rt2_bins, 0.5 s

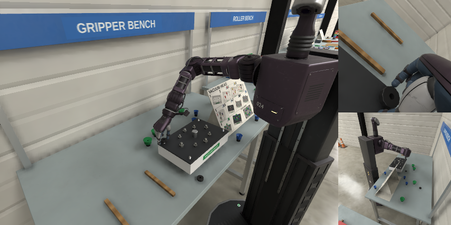R 445 -237 122, 0 0 -100, 90 44 0, 25, tips 13 13 105, 13 65 106, 5 36 59, -8 35 51, -18 34 46. Base. Camera 645 419 635, -29 -83 -47, -94 35 -3

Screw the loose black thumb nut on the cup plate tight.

0 113 107 127 128 128 128 180 128 128 128 128 128 128 128 129 128 128 128 129 129 128 130 128 128 128
